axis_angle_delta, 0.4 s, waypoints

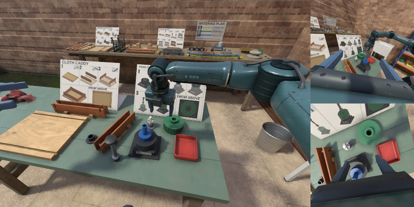R 550 -125 973, 16 -10 -98, -50 -87 0, 77. L 504 316 1142, 28 -96 -7, -96 -29 2, 110. Base. Camera 115 -16 1340, 80 -15 -59, -19 -98 0

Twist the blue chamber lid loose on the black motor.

right position: -3.6 6.8 1.2; rotation: 0.28 0.34 -0.90 19.8
left position: 0.0 0.0 0.0
